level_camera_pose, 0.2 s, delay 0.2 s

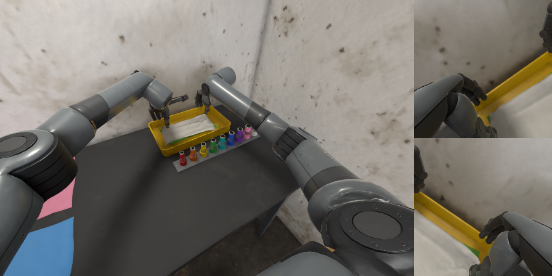R -21 433 690, -10 99 3, -50 -7 86, 52, tips 17 13 123, 27 81 124, 6 81 125, -16 81 121. L -194 434 589, -1 100 9, 52 8 -85, 53, tips 17 -12 124, 27 -81 125, 6 -82 125, -16 -81 121. Base. Camera 1311, 0 68 74, 100 0 0
R495608423490599503450493586052t500500500i500500500m500500500r500500500 L452609397499600509552508415053t500500500i500500500m500500500r500500500 B500500500

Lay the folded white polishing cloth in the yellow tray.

R497601419492600500449496586052m500501499r500499501 L454601394501600506552504415053t500501500m500501499
